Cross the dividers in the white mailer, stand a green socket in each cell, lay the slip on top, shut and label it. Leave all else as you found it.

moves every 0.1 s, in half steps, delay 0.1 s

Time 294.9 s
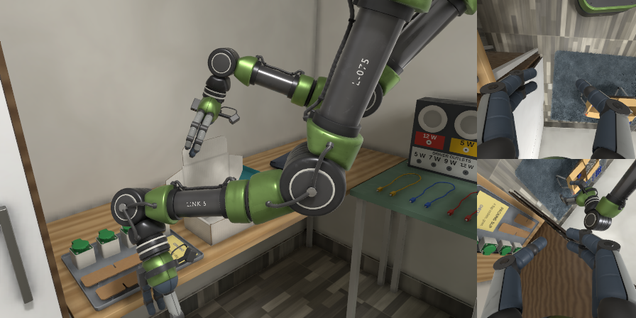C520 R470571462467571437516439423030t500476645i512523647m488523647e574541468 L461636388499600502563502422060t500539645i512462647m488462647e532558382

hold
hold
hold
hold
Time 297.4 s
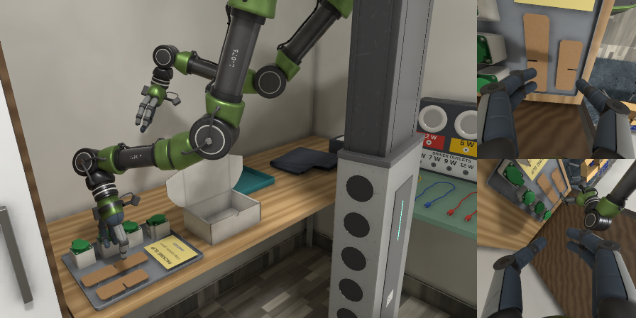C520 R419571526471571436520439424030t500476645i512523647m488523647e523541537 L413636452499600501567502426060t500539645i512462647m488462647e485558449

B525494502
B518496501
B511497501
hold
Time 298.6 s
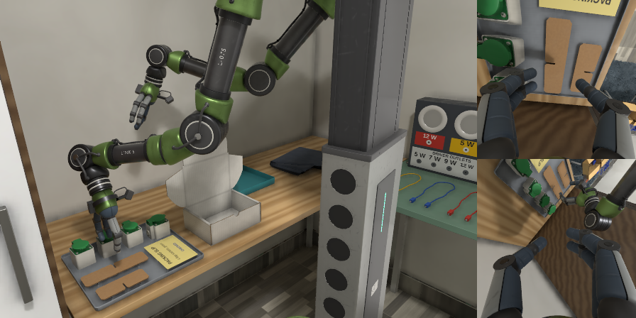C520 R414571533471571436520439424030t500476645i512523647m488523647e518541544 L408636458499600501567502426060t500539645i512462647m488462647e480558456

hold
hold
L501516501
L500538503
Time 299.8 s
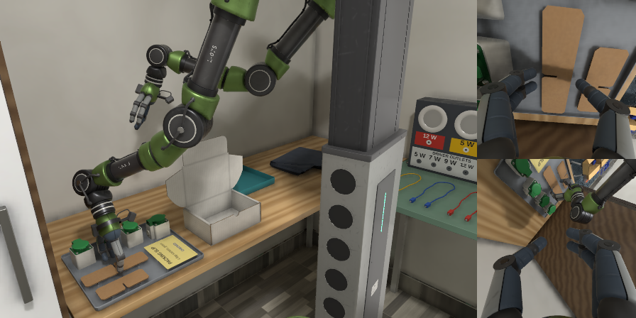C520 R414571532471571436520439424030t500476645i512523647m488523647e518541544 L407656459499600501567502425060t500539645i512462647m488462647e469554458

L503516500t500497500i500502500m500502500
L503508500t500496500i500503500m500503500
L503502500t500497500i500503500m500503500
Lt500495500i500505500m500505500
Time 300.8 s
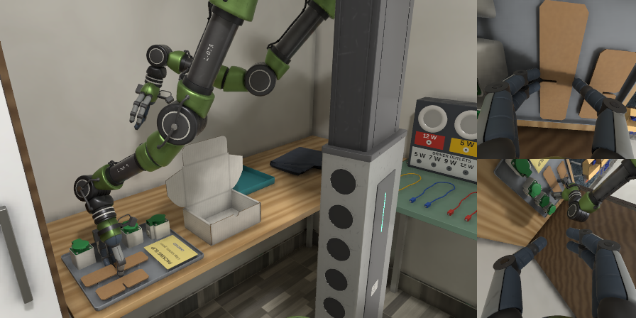C520 R414571532471571436520439424030t500476645i512523647m488523647e518541544 L407658459499600501566502425048t500533645i512468647m488468647e467553459

R512536462495504491500 L503460500t500491498i500507499m500507499
R516556443494506487500 L503438500i500508499m500508499
R518568430491508484500 L502422506504504504500
R520576423493508483500 L502412517508512506500
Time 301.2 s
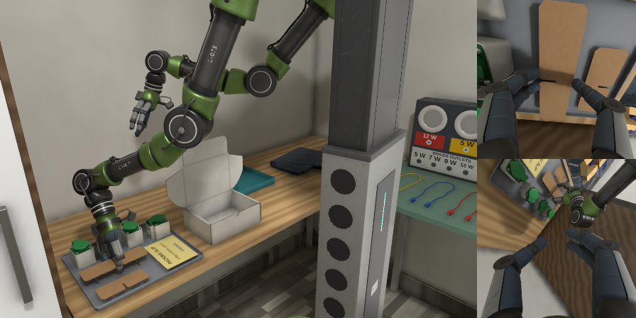C520 R416579525474571434514435425030t500476645i512523647m488523647e518541541 L407650460499600502566502425048t500532645i512468647m488468647e473555457

R520570429493508483500 L502408536521522511500
R518558442494506487500 L499402557530536516500
R512540460496506490500 L498400574541546522500
R509522476 L498398582547552525500
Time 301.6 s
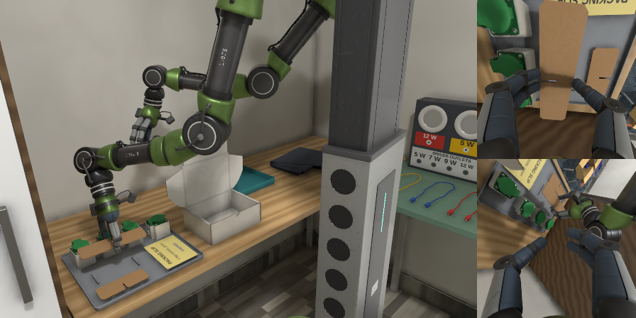C520 R418589514477570433506432427030t500476645i512523647m488523647e519542537 L406636467492598516553518417048t500532645i512468647m488468647e485559456

R505510490 L498400588549556528500
L496400589551556527500
L495400590551558527500
L493400589551556527500
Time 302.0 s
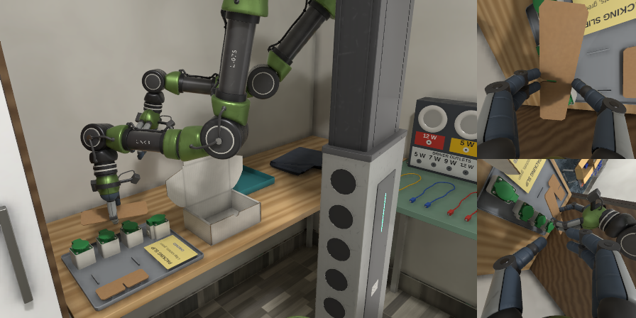C520 R418590513477570433504432427030t500476645i512523647m488523647e518542537 L405620482488589545522546414048t500532645i512468647m488468647e493561454

L493402589549556528500
L493406586548554527500
R504498499 L494416575542548524500
L496432559533538519500
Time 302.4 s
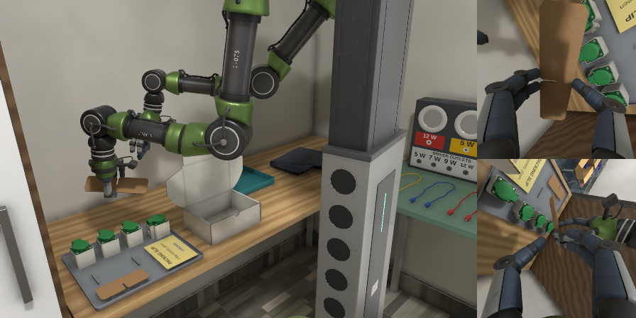C520 R418590513477570433504432427030t500476645i512523647m488523647e518542537 L404605496493572569490568427048t500532645i512468647m488468647e494561454

L498454540525524513500
L500472524515514508500
hold
hold
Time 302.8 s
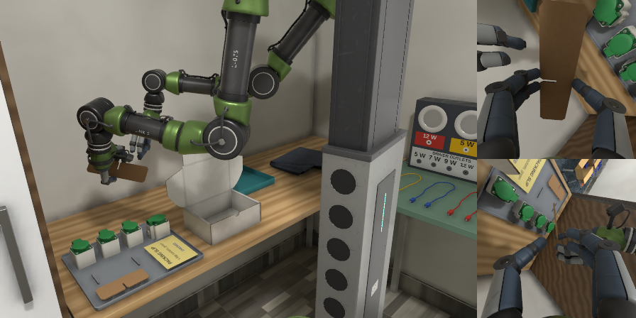C520 R418590513477570433504432427030t500476645i512523647m488523647e519542537 L403599501497564576478574437048t500532645i512468647m488468647e493561454

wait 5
L506498500
hold
hold
hold
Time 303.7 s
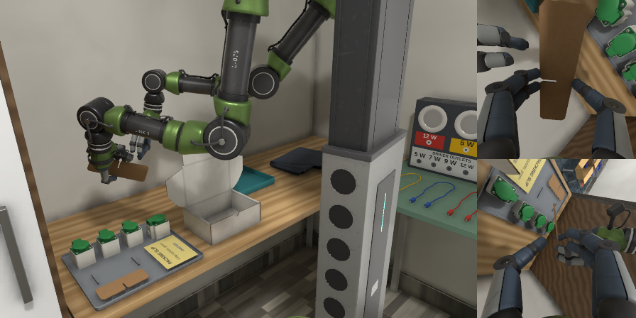C520 R418590513477570433504432427030t500476645i512523647m488523647e519542537 L403599501497564577478574437048t500532645i512468647m488468647e494561454

R499508493497500500500t500503500i500496500m500496500
R495518483t500502499i500497499m500497499
R492526475499498499500t500507498i500494498m500494498
R490528471499498499500t500504500i500495500m500495500
R492526473
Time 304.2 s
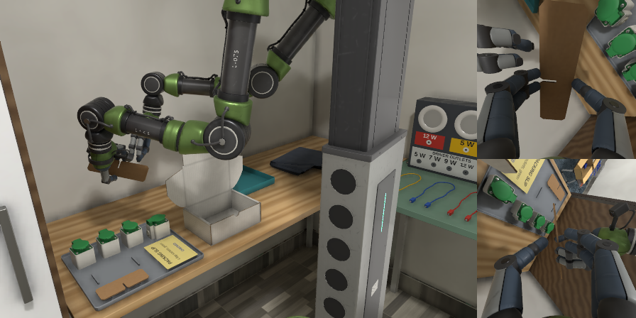C520 R417593510478570432504431428021t500480644i512519646m488519646e517540536 L404599502497564577478574437048t500532645i512468647m488468647e494561454

R494524476t500502501
R497524479t500504499i500497499m500497499
R497520481t500502501i500497500m500497500
R498514486t500503501i500496500m500496500
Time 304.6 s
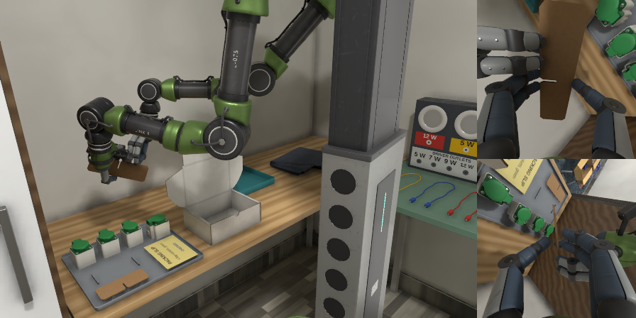C520 R416597507479570432504431428014t500484644i512515646m488515646e515539534 L403599501497564577478574437048t500532645i512468647m488468647e494561454

R498508491t500503501i500496501m500496501
Rt500505500i500496500m500496500
Rt500505500i500495500m500495500
Rt500505500i500495500m500495500
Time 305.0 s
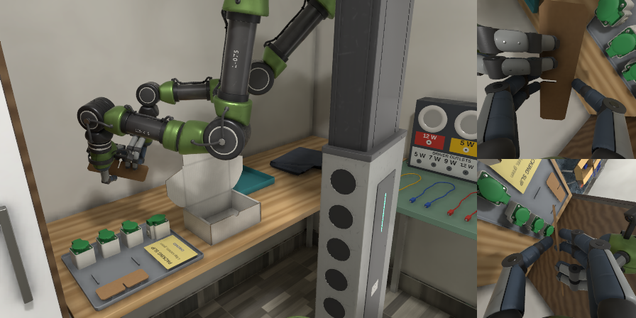C520 R415599505478570432504431428006t500488646i512511647m488511647e514538534 L404599501497564577478574437048t500532645i512468647m488468647e494561454

Rt500505500i500495500m500495500
Rt500501500i500499500m500499500
Rt500506497i500496498m500495498
Rt500512493i500491495m500491495 Lt500496499i500504499m500504499
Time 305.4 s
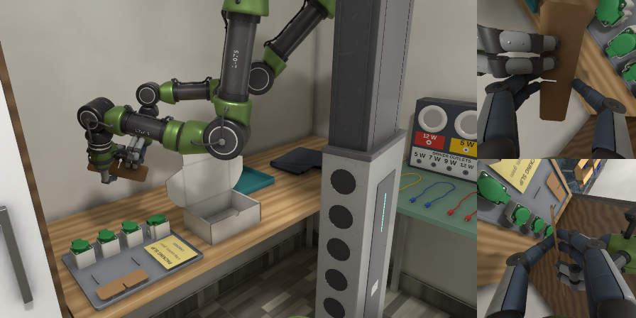C520 R415599505478570432504431428000t500491646i512508647m488508647e514538534 L404599502497564577478574437048t500532645i512468647m488468647e494561454

Rt500515492i500488494m500488494 Lt500499500i500501500m500500501
Rm500488494 Lt500501500i500498500m500498500
Lt500503500i500497500m500497500
Lt500504500i500496500m500496500
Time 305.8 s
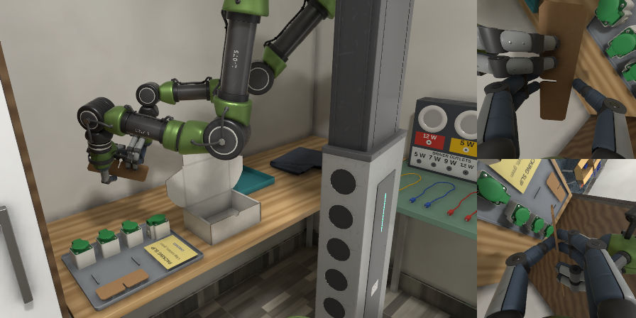C520 R415599505478570432504431428000t500492644i512507646m488507646e514538534 L404599502497564577478574437051t500534645i512466647m488466647e494561454

Lt500506500i500495500m500495500
hold
hold
hold
hold
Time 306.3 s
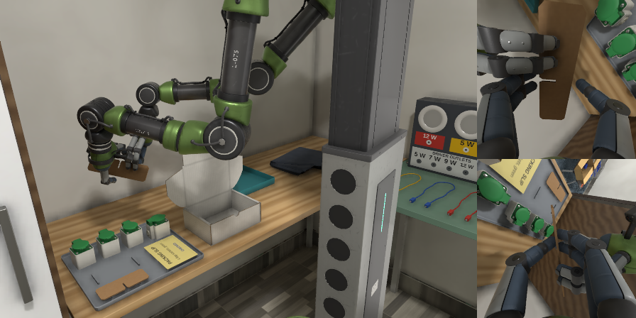C520 R415599505478570432504431428000t500492644i512507646m488507646e514538534 L403599501497564577478574437062t500540645i512461647m488461647e494561454

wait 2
L503492492
L504480478
L505470461t500501501i500499500m500499500
L509468447496496498500
L515486436489488494500
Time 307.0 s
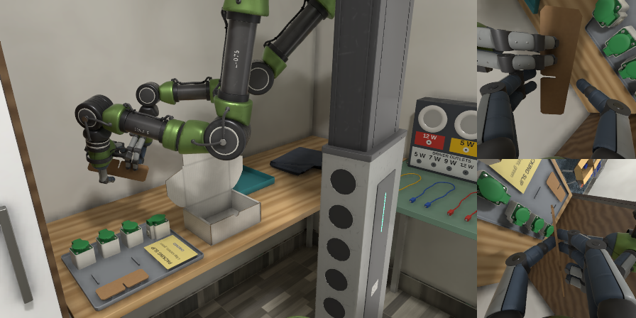C520 R415599505478570432504431428000t500492644i512507646m488507646e514538534 L404595497497564576478574437063t500541646i512461647m488461647e494561453

L526518429479478489500
L534552424470466484500
L540576422463458479500
R503498513504496504500 L545590418458452476500
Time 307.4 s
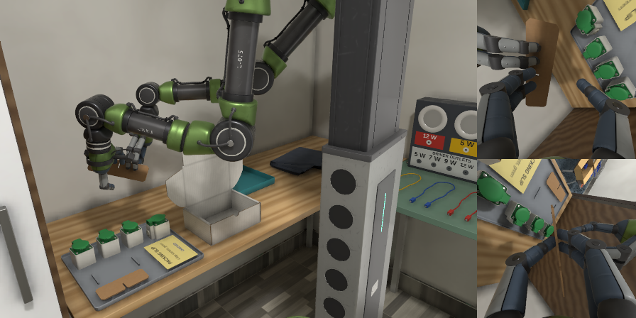C520 R415599505478570432504431428000t500492644i512507646m488507646e514538534 L408601485491574566494566425063t500541646i512460647m488461647e499561452

R505502536512486513500 L545596418455450476500
R504506568524472524500 L546598416455450476500
R504510601536458538500 L546598416455452476500
R505512626544450547500 L546598416455452476500
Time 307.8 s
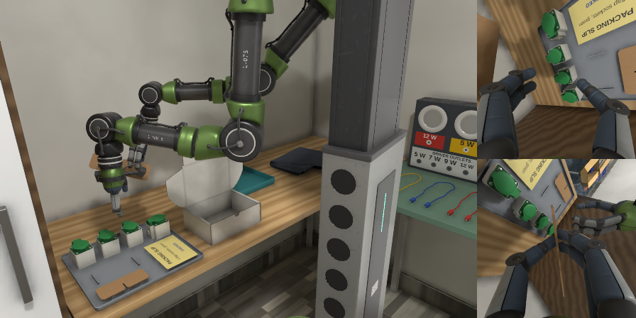C520 R415600513479574436520439423000t500492644i512507646m488507646e517540536 L415617471487589544524546414063t500541646i512460647m488461647e503562452

R506514642548444551500 L545598418455450476500
R507514646552442553500 L543596419455450476500
R505514645552442553500 L542594420455452476500
R505514629548448548500 L538584429460458479500
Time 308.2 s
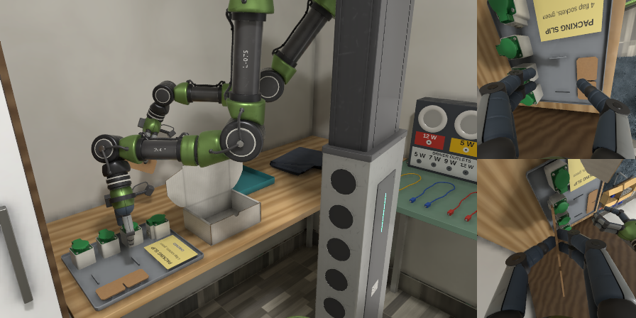C520 R415603536475583450558471423000t500492644i512507646m488507646e525546542 L421633458492598518552520417063t500541646i512460647m488461647e502562452

R503510606537458539500 L532568442468466483500
R504506574527472527500 L522546459478476487500
R504504544515484516500 L514526477486486494500
R504500520508492509500 L508512488
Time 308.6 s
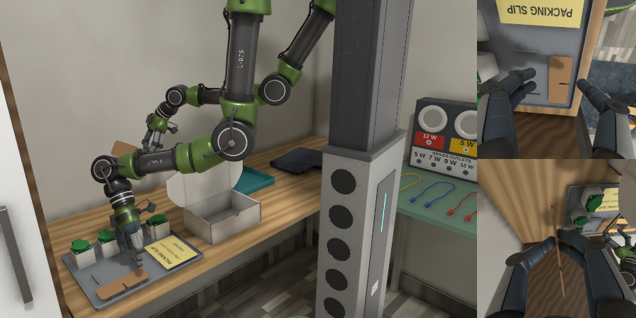C520 R415605550469585459575495433000t500492644i512507646m488507646e531549545 L425643449499600503565503424063t500541646i512460647m488461647e497561452

hold
R504498502
hold
hold
L500516503
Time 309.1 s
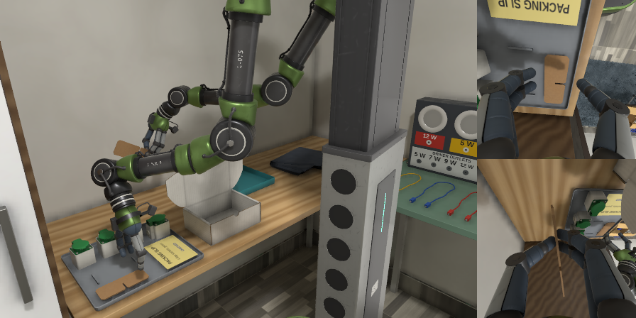C520 R415605551468585459576498435000t500492644i512507646m488507646e531550545 L426643449499600502566502425063t500541646i512460647m488461647e497561452

L498534504t500496499i500503499m500503499
L498548504500498500500t500498500i500502500m500502500
L497554503t500497500i500503500m500503500
L499552501t500499500i500501500m500501500
